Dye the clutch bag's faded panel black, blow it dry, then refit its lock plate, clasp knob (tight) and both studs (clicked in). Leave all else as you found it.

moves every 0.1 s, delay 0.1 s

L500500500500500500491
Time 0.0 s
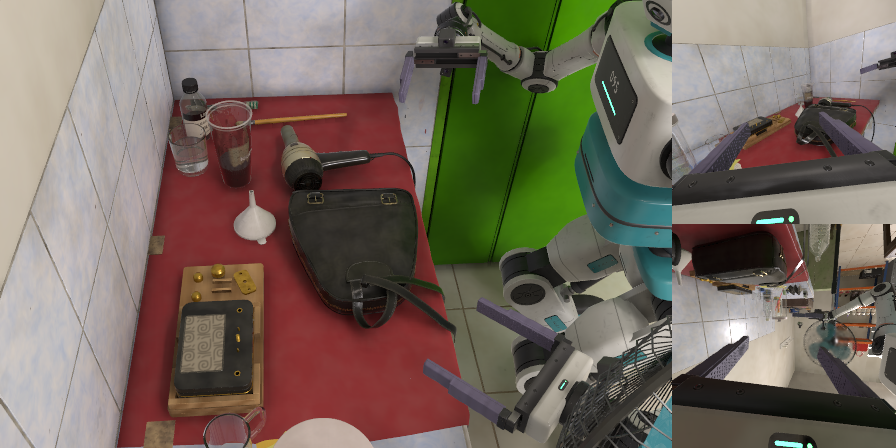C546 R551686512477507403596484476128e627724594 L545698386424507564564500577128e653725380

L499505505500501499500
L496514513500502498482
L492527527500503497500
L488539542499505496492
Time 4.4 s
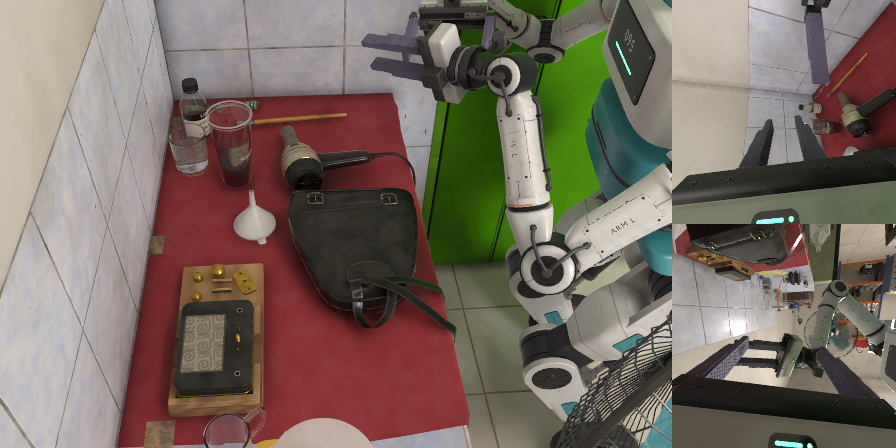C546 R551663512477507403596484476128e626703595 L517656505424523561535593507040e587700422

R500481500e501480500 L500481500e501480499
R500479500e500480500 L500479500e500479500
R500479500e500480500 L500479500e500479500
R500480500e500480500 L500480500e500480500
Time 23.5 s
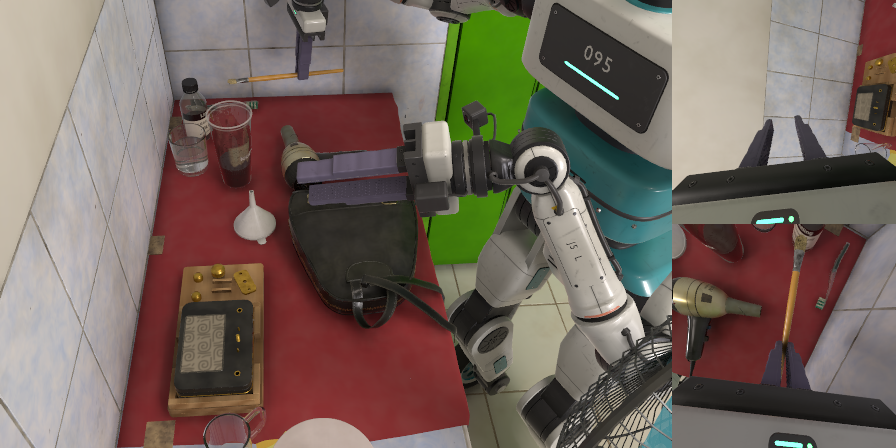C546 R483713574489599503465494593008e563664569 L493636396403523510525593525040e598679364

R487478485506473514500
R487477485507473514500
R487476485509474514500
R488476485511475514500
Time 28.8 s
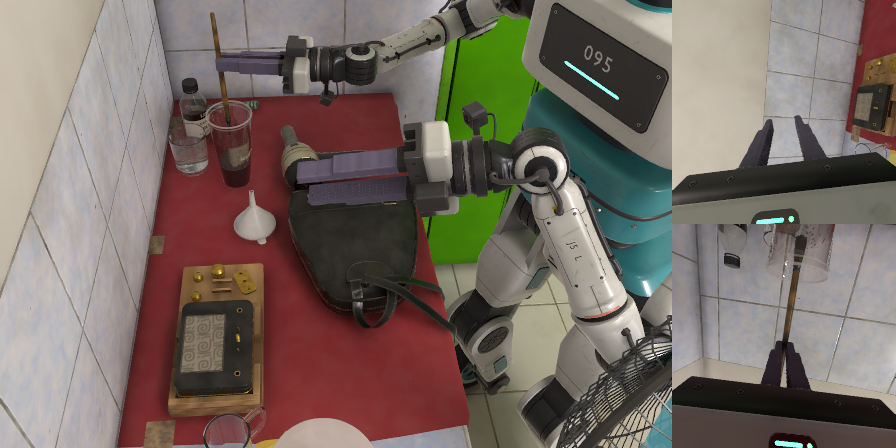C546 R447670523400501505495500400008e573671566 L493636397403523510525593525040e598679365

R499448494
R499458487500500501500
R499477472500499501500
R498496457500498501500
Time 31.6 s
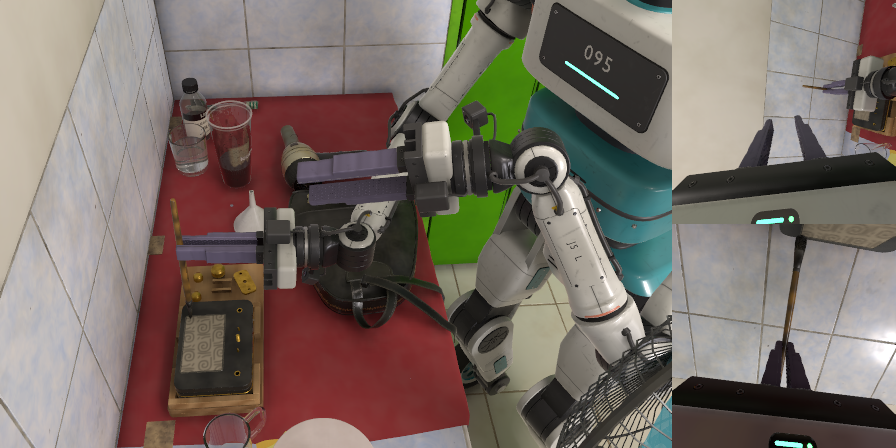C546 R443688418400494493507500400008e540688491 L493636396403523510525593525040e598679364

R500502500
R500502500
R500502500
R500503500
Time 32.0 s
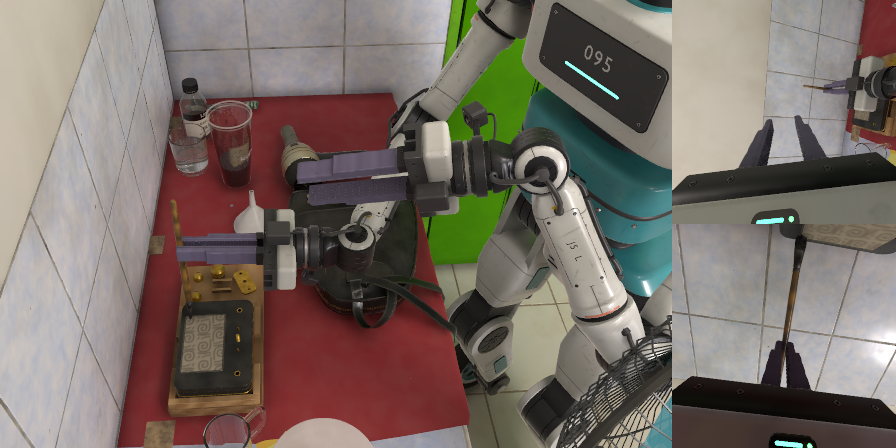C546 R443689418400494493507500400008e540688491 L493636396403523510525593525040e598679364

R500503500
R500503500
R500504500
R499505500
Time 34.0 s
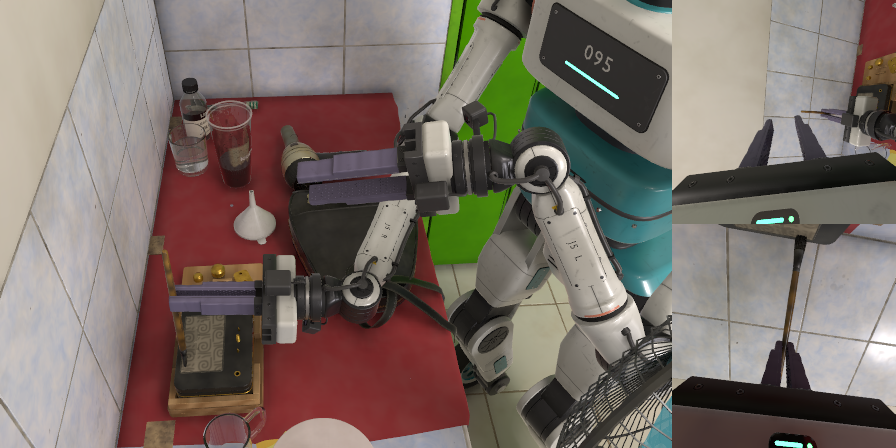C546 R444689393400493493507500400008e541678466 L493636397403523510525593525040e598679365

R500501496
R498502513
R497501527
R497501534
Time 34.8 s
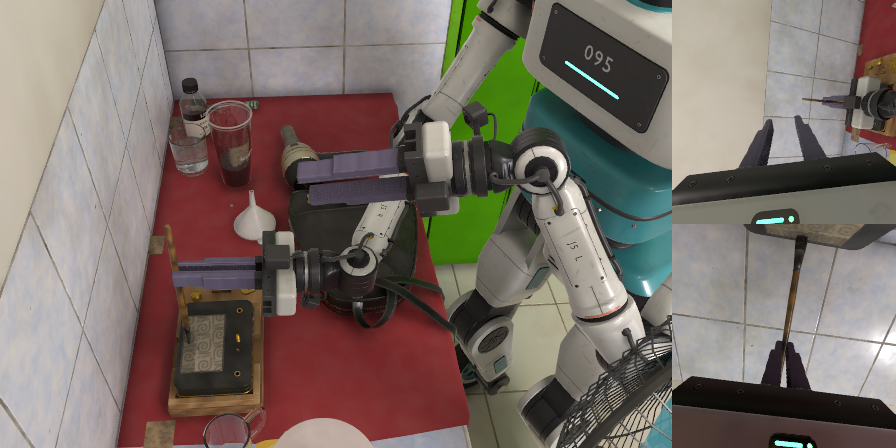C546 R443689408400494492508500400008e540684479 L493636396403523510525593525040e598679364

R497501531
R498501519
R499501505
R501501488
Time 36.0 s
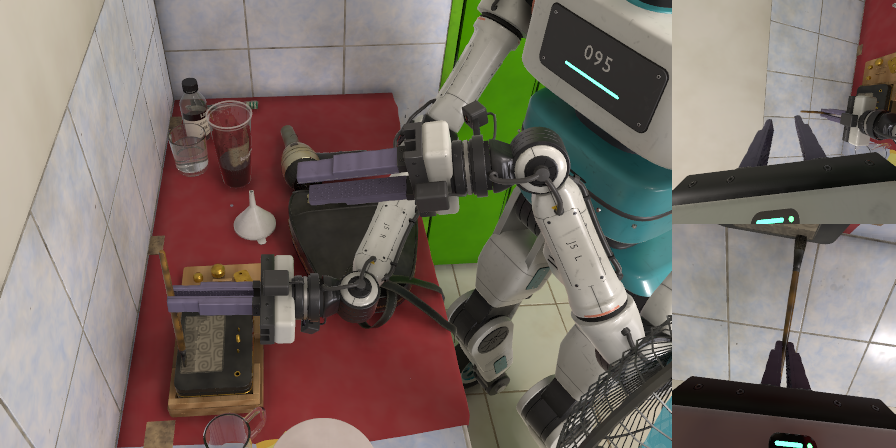C546 R443689393400494493507500400008e541677466 L493636396403523510525593525040e598679365

R500501496
R498501514
R497501527
R497501533
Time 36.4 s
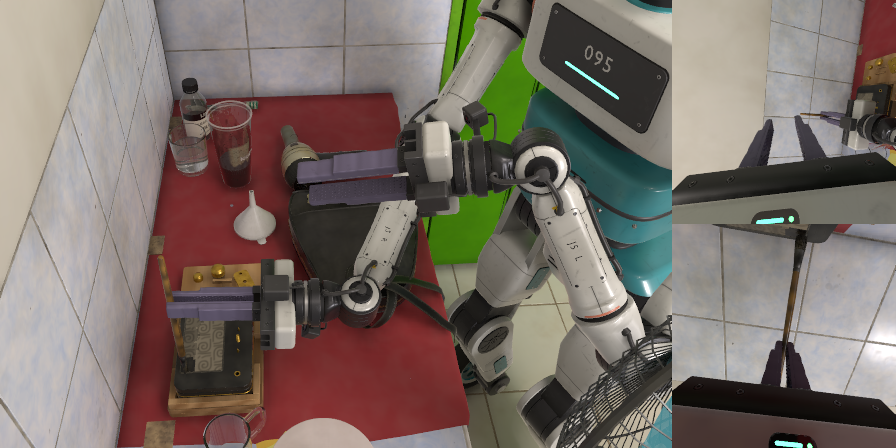C546 R443689394400494493507499400008e541675463 L493636396403523510525593525040e598679365

R497501534
R497501533
R497501533
R497501533
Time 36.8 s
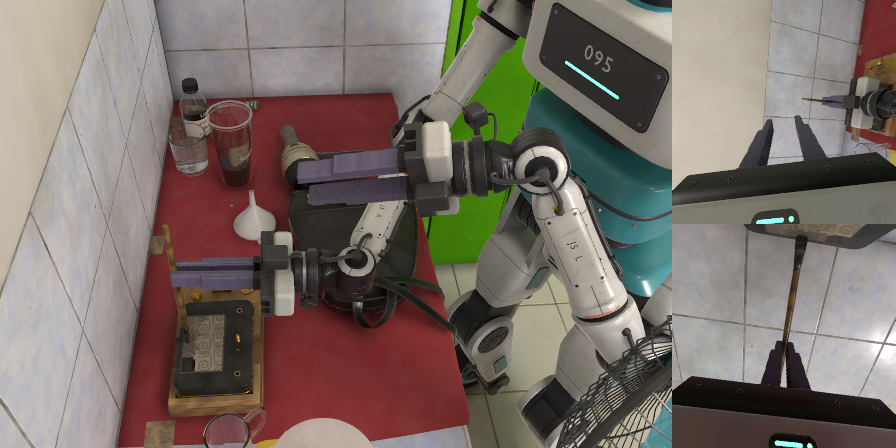C546 R442689408400494492508500400008e540684479 L493636396403523510525593525040e598679364

R497500531
R498500519
hold
R500498500
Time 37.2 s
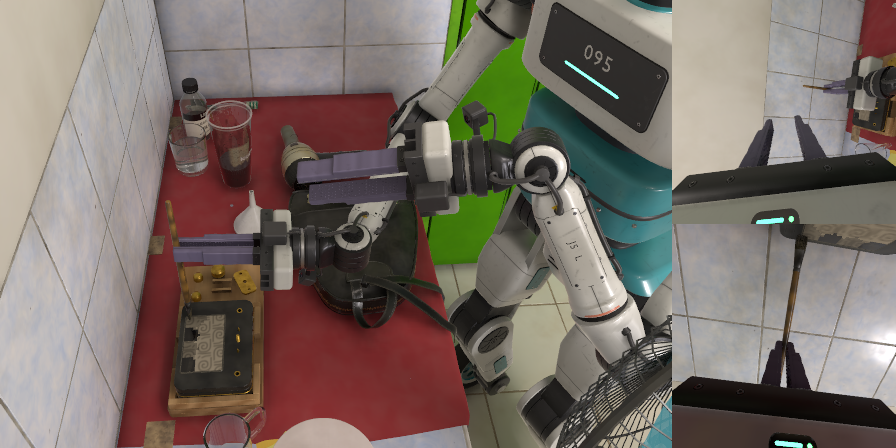C546 R441689418400494493507500400008e540688491 L493636397403523510525593525040e598679364

R501495500
R510495501
R518499502
R513503501
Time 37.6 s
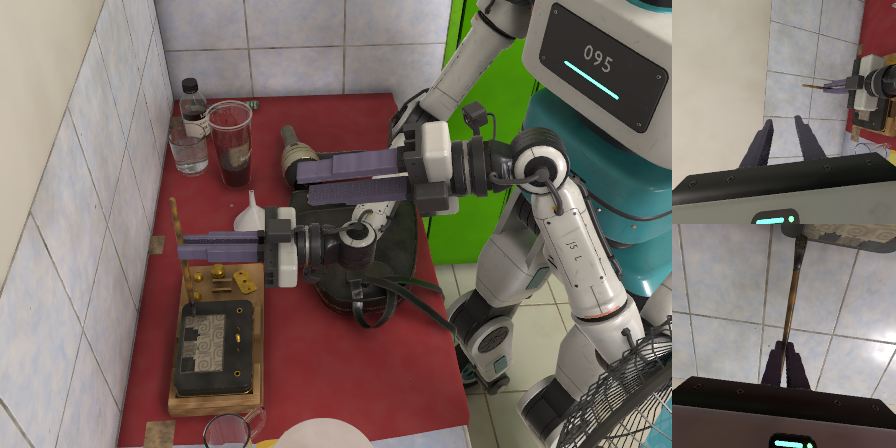C546 R444688418400494493507500400008e541689492 L493636396403523510525593525040e598679364

R504505498
R501503485
R502501473
R503501468
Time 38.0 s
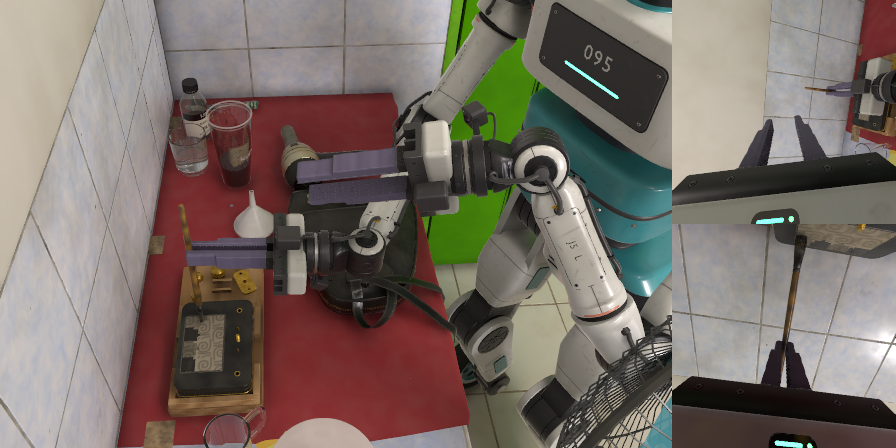C546 R447689414400493493507500400008e542689490 L493636397403523510525593525040e598679365

R502501468
R502500468
R502500468
R502501468
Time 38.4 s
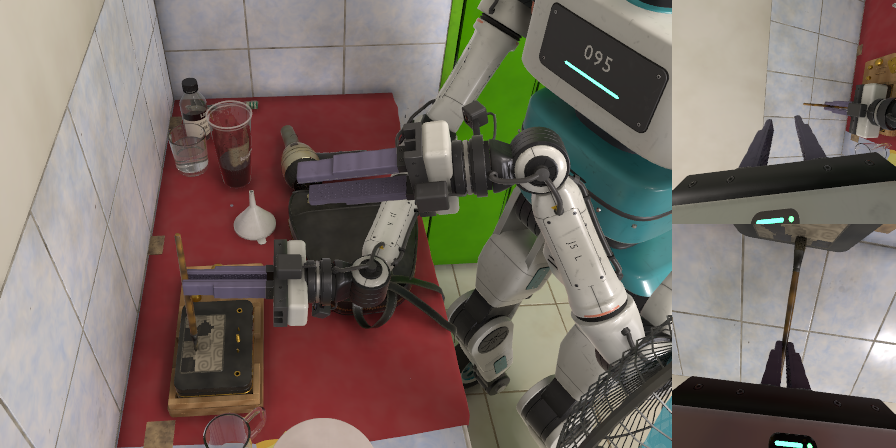C546 R448689400400493493507500400008e543684476 L493636397403523510525593525040e598679365

R502501470
R502500481
R501500496
R498501513
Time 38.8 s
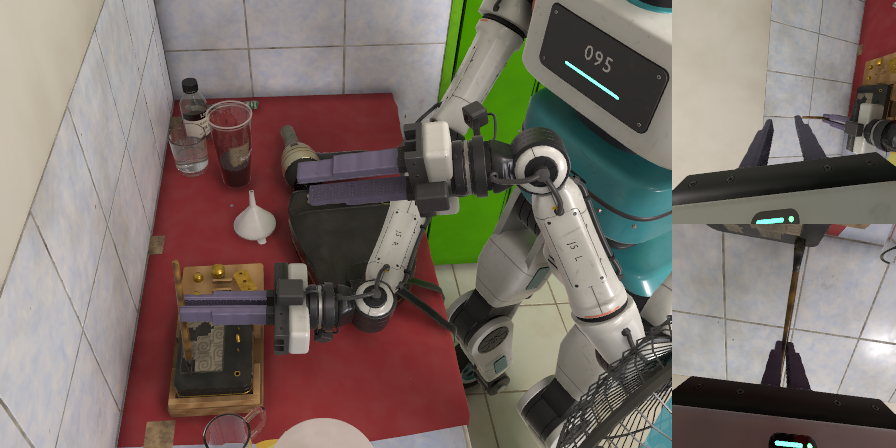C546 R449689390400494493507500400008e543677463 L493636396403523510525593525040e598679365

R496502527
R497501533
R497500533
R497500532
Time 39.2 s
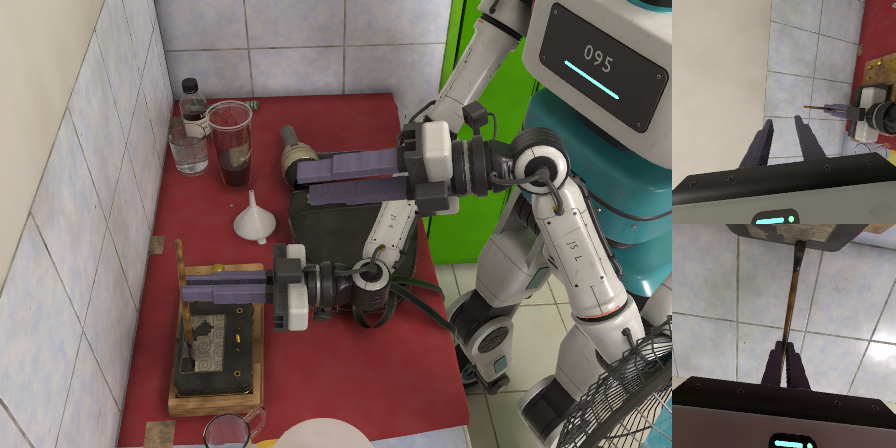C546 R448689401400495493507500400008e543683473 L493636397403523510525593525040e598679364

R497500533
R497501533
R497501530
R498501518
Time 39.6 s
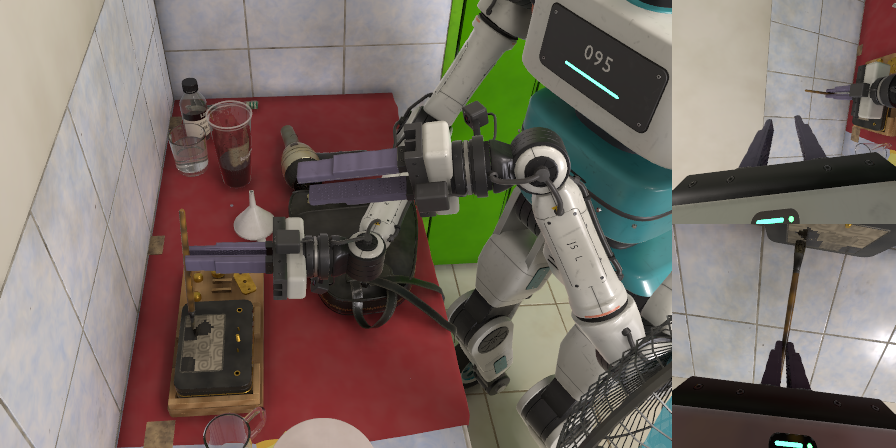C546 R446689415400494493507500400008e542689488 L493636396403523510525593525040e598679364

R499500506
R500497500
R500492501
R499482504
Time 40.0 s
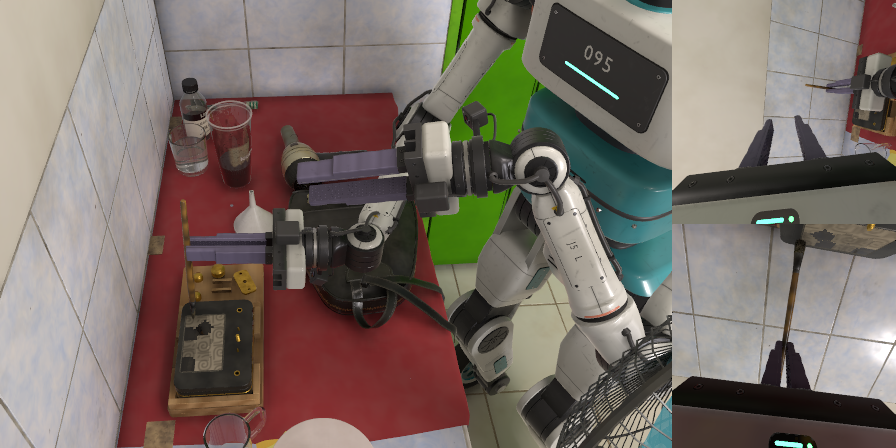C546 R446689418400494493507500400008e543690492 L493636396403523510525593525040e598679364

R499477507
R500484505
R500495502
hold
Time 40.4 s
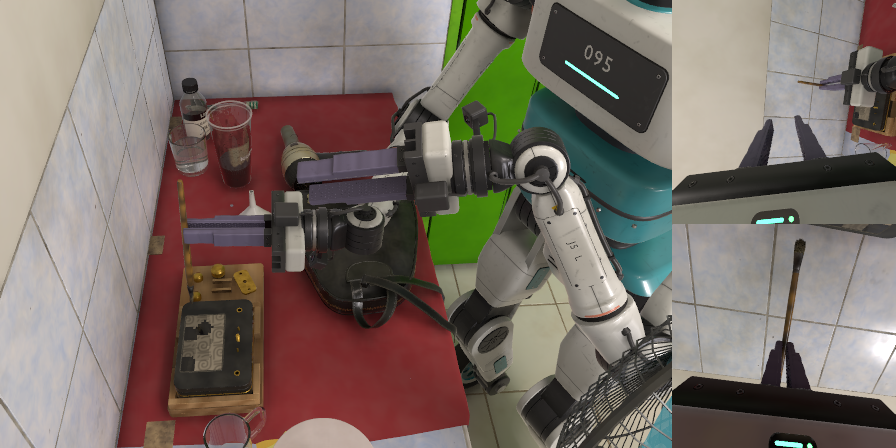C546 R446682420400494493507500400008e542690495 L493636397403523510525593525040e598679364

hold
R497506497500500499500
R494512495500500498500
R492514494500500498500
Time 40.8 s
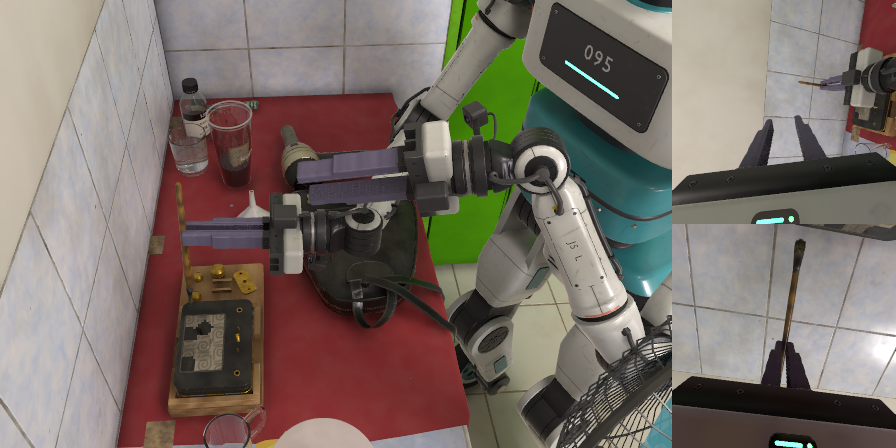C546 R445684420400495493507500400008e542690494 L493636397403523510525593525040e598679364

R493513494500500498500
R496511496500500498500
R499509496
R501505486
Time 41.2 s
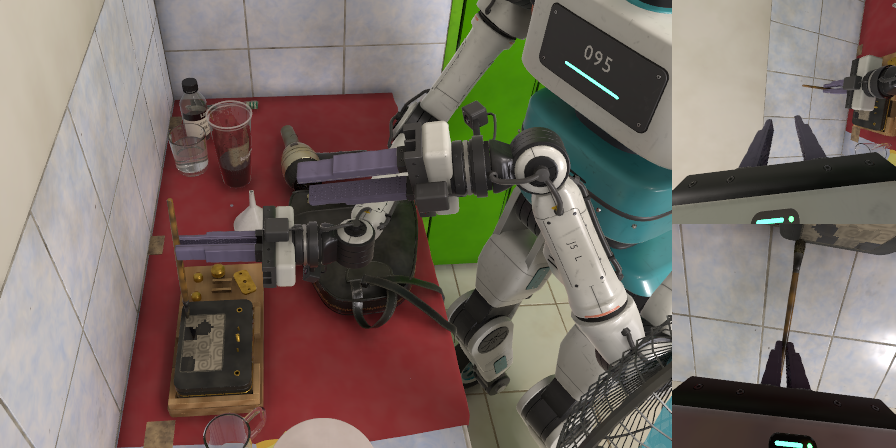C546 R442689418400498493507500400008e541689491 L493636396403523510525593525040e598679365

R502502474
R503501467
R503501467
R502502468
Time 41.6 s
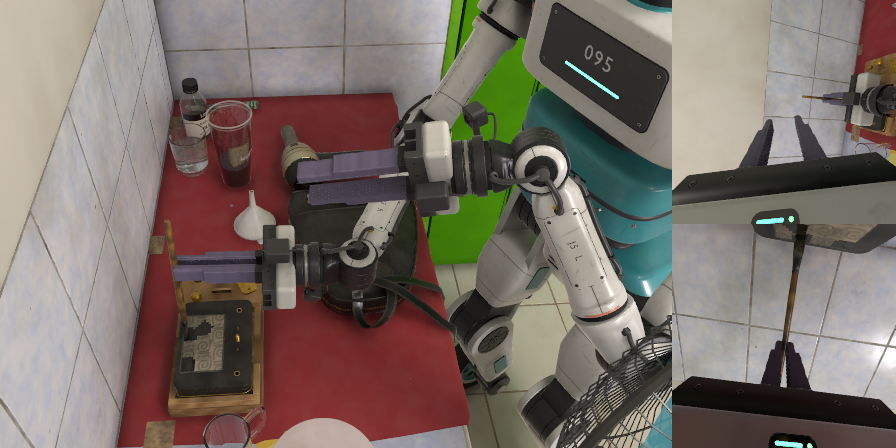C546 R443689407400497494506500400008e541686481 L493636396403523510525593525040e598679365

R502501468
R503501468
R502501470
R501501481
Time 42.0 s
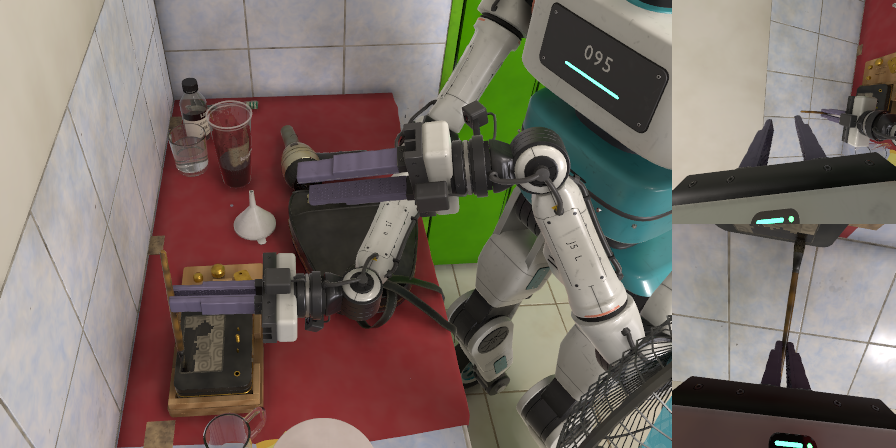C546 R444689393400497494506500400008e541678466 L493636396403523510525593525040e598679365

R500501496
R499501514
R498501527
R497501533
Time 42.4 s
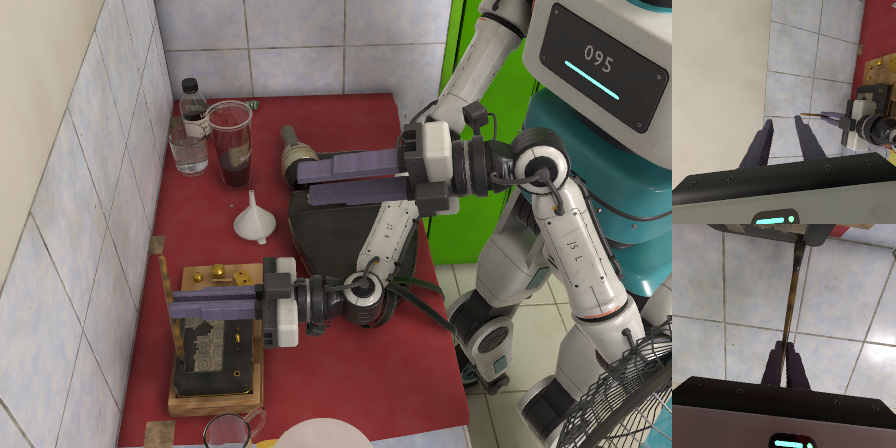C546 R444689393400498493507499400008e542676464 L493636396403523510525593525040e598679365

R497501534
R497501534
R497501533
R497501533
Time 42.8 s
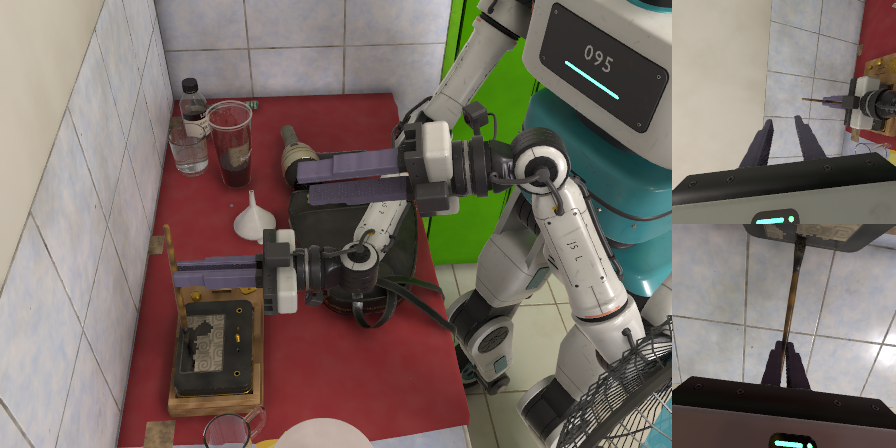C546 R443689408400498493507499400008e541685479 L493636396403523510525593525040e598679364

R497501531
R498501519
R499501507
R500499501
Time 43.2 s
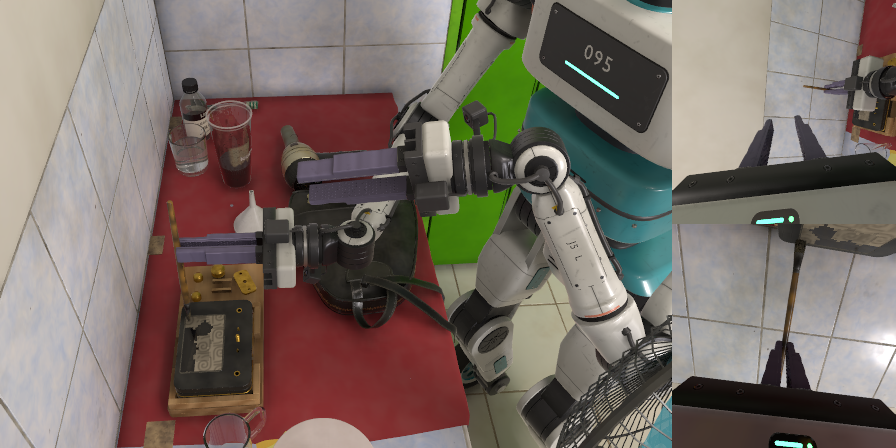C546 R443689418400497493507499400008e541689491 L493636397403523510525594525040e598679364

R501496500
R510496501
R519498501
R514502501
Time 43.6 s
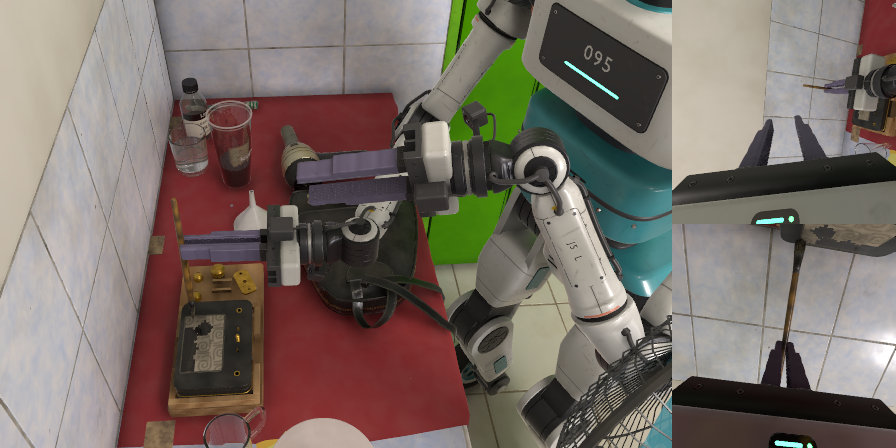C546 R446689418400498493507500400008e542689491 L493636396403523510525593525040e598679364

R505504498
R501504486
R502502473
R502501468
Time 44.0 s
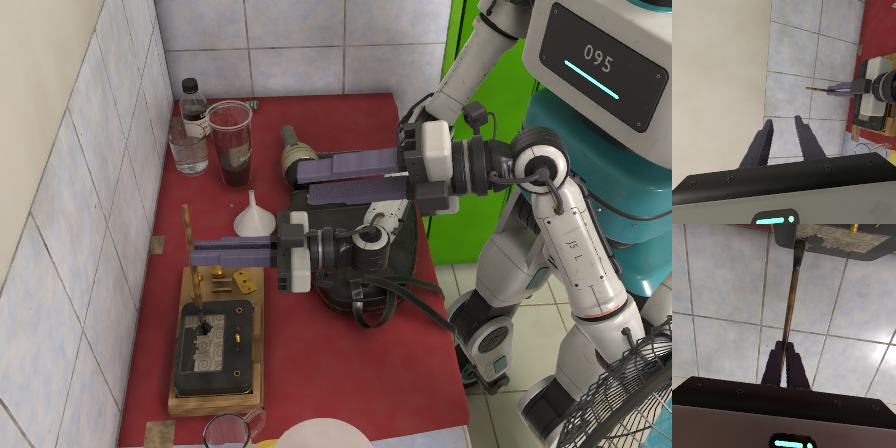C546 R448689414400497493507500400008e544690490 L493636397403523510525594525040e598679365

R502501468
R502501468
R503501467
R503501467
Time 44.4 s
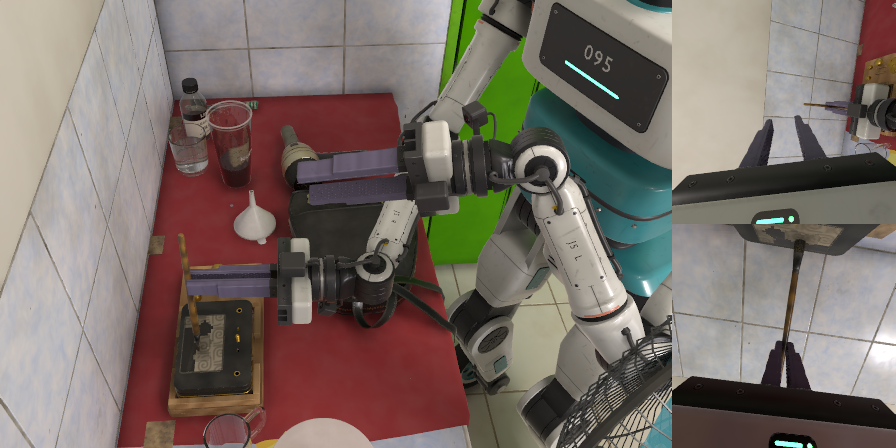C546 R449689400400497494506500400008e544685476 L493636397403523510525593525040e598679365

R502501470
R501501482
R500501496
R499501513
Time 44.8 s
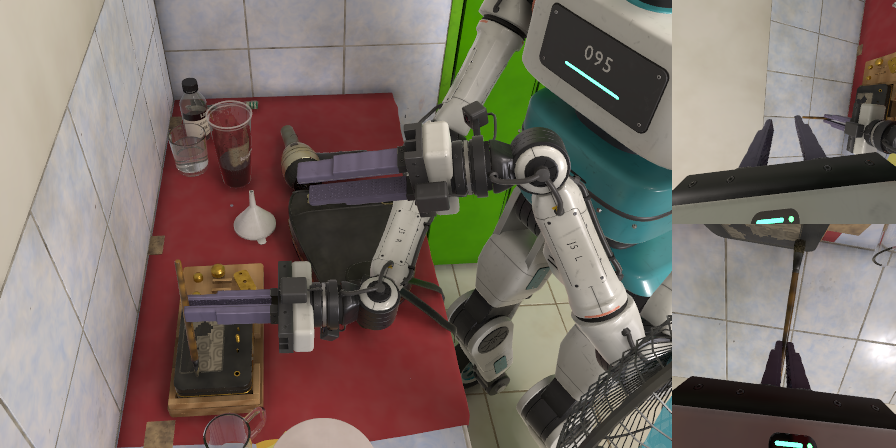C546 R450689390400497494506500400008e544678463 L493636396403523510525593525040e598679365

R498501527
R497501533
R496501534
R497501534
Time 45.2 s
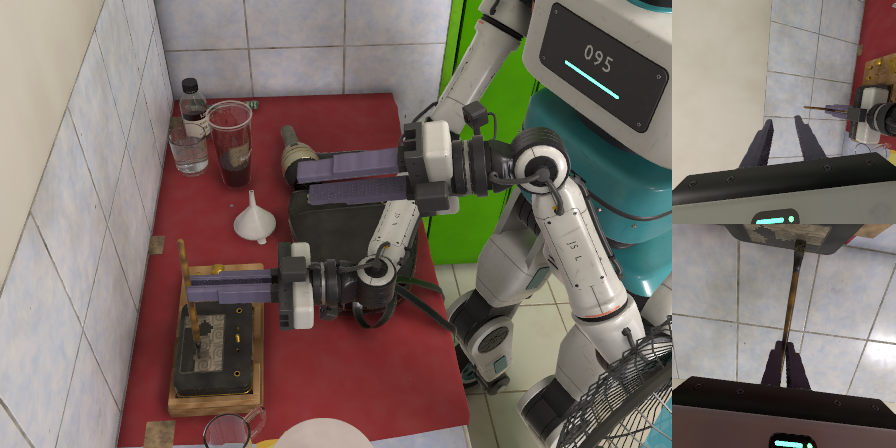C546 R449689401400498492508499400008e544684474 L493636397403523510525594525040e598679364

R497501533
R497501533e497508532
R497501531
R499501519
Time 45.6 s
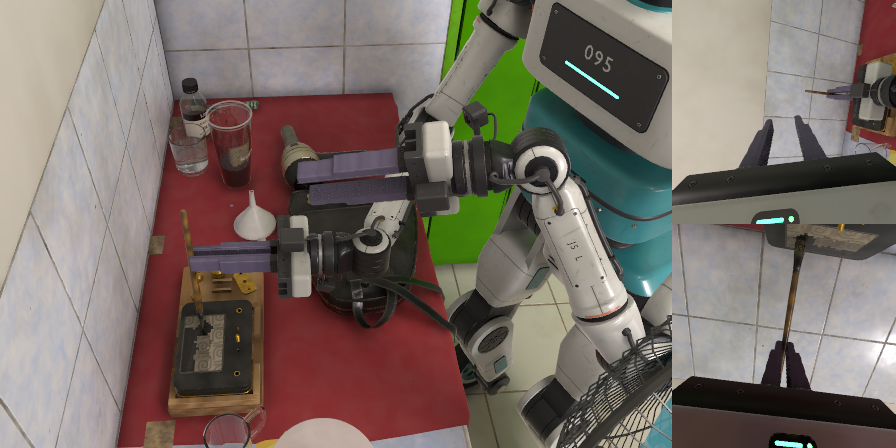C546 R448689415400498493507499400008e543689488 L493636396403523510525593525040e598679364

R499501507
R500498501
R499493501
R499483504
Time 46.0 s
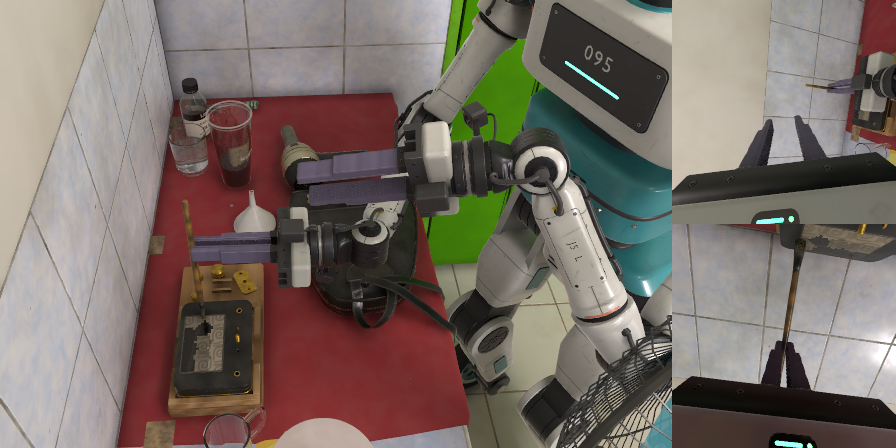C546 R448689418400498493507500400008e543690493 L493636396403523510525593525040e598679364

R499477508
R500484506
R500494502
hold
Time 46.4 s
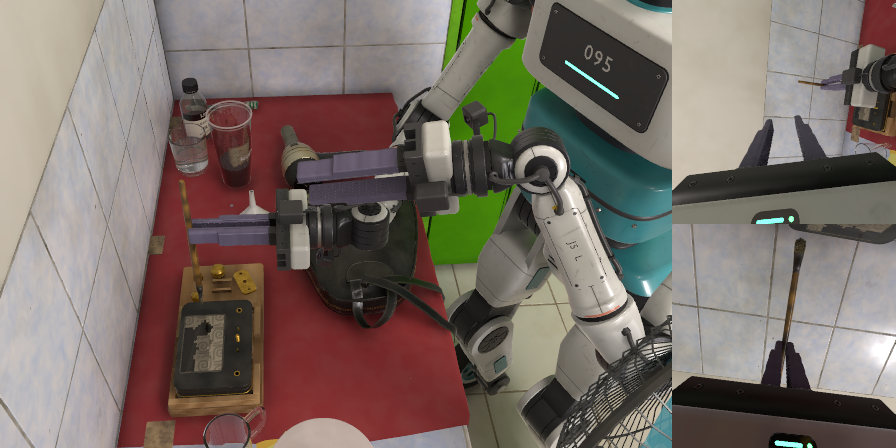C546 R448682421400498493507500400008e542690495 L493636397403523510525593525040e598679364

hold
R500496509
R500492521
R500487537500501500500
